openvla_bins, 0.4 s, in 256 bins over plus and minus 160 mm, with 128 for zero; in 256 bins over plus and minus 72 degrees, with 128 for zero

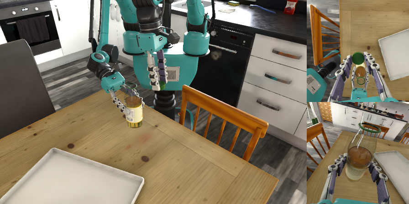R -77 18 872, 64 72 -29, -72 41 -57, 62. L 19 -67 723, 15 85 50, -49 51 -71, 38. Camera 665, -1 -81 -58

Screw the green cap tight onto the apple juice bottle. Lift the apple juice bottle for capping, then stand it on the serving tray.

115 120 140 127 119 120 123 77 94 158 128 106 112 62
